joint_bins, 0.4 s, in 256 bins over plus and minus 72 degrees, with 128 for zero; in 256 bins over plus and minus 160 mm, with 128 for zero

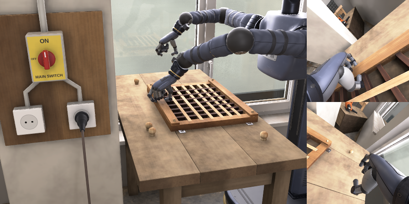R joints 120 84 -116 116 70 -63 42, 499 -399 136, 0 0 -100, 100 -9 0, 29, tips 16 16 107, 16 77 108, 6 43 74, -10 40 66, -21 39 60. L joints 99 8 -118 83 61 -59 90, 624 -16 25, 2 1 -100, -100 -1 -2, 18, tips 16 -24 107, 17 -68 108, 7 -45 63, -10 -43 56, -22 -42 51. Torso joints 601. Base. Camera 932 1355 587, -18 -91 -37, -98 20 -2

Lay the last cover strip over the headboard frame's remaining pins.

128 128 128 128 128 128 128 77 128 128 128 128 128 128 128 128 128 128 128 128 128 128 128 128 127 128 127 128 127 128 7 128 128 128 128 128 128 128 128 128 128 128 128 128 128 128 128 128 128 128
